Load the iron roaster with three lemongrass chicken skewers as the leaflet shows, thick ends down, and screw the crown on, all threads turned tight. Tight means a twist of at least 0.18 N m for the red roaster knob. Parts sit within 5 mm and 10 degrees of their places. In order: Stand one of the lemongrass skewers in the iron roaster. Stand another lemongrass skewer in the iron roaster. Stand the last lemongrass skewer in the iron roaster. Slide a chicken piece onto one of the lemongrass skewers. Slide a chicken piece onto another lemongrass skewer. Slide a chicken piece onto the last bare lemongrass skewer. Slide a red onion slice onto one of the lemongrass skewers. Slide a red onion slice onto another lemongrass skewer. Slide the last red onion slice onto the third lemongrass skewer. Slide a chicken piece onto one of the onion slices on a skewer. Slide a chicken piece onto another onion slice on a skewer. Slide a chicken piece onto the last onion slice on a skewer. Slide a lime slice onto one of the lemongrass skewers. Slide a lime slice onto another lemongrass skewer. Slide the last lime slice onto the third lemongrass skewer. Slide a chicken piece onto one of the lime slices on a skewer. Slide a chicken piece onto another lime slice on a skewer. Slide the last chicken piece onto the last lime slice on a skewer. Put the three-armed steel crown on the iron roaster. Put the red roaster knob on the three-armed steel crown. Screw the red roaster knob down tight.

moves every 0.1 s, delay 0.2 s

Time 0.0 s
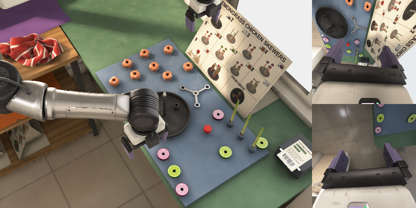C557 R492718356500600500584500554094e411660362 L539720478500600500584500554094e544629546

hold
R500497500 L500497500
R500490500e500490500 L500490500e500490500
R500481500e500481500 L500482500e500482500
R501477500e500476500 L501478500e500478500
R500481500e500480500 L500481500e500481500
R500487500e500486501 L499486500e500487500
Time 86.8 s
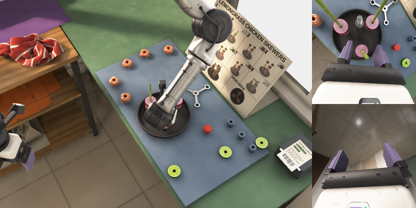C557 R406708338500600500599500488094e348650394 L508765418515577562597500477056e544686444

L479465521501481500500
L469479531501480500500
L461491540501480501500
L460497543500481501500
L459501543500481500500
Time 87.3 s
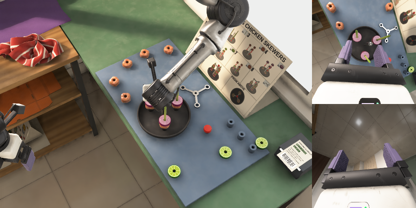C557 R406708338500600500599500488094e348650394 L496750430494577564600500509059e552678450

L458504543501481500500
L459511542501481501500
L461518540500481501500
L464527537500480500500
L466534533500481500500
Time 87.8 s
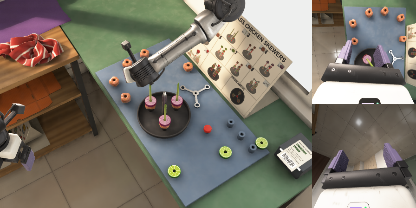C557 R406708338500600500599500488094e348650394 L475754451473577558591500542059e550684463

L470540530500481500500
L472542528500482500500
L474543527500482500500
L474541525499483500500
L479534520499486500500
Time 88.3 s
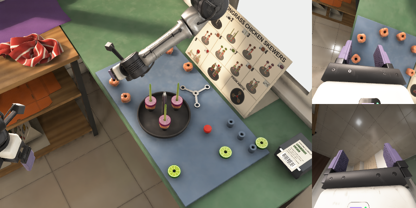C557 R406708338500600500599500488094e348650394 L460772465457576548574499567059e542693475

L485524514499490500500
L493513507500495500500
L498504503500498500500
hold
hold
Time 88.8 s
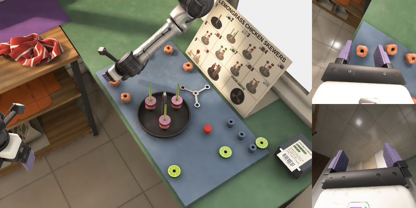C557 R406708338500600500599500488094e348650394 L451785473449576539561500580059e532700486

hold
L500511499
L501522499
L500526499
L501522500
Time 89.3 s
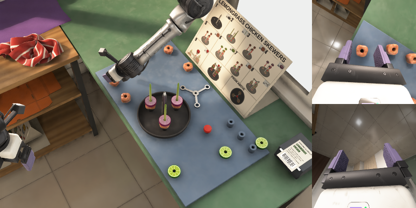C557 R406708338500600500599500488094e348650394 L452789472449577539561500580059e530702486

L501517500
L500512500
L500506499
hold
L501500500
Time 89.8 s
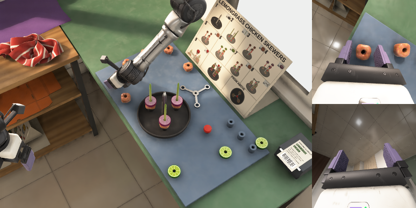C557 R406708338500600500599500488094e348650394 L452797472449576539560500580059e526705485

L500500500
L499500500500500500476
hold
L500500500
hold
hold
